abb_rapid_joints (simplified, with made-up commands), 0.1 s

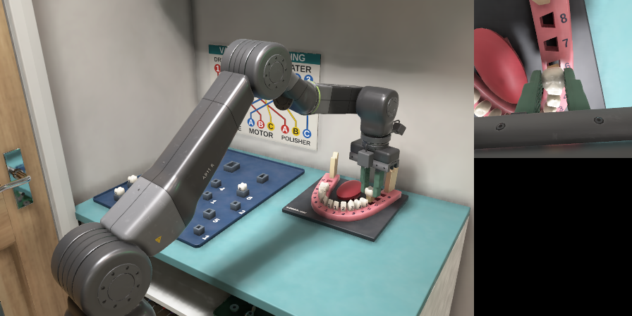R joints 10 61 42 0 77 5, 730 -188 70, 0 0 -100, -26 -97 0, 25. Torso joints 453. Base. Camera -256 -512 595, 73 55 -40, 59 -81 -4
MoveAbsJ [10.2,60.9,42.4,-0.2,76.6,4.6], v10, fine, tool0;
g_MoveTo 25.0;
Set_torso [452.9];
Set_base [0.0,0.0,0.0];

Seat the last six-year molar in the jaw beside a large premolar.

MoveAbsJ [10.3,61.5,43.0,-0.1,75.4,4.6], v80, fine, tool0;
g_MoveTo 0.0;
Set_base [0.1,0.0,0.0];
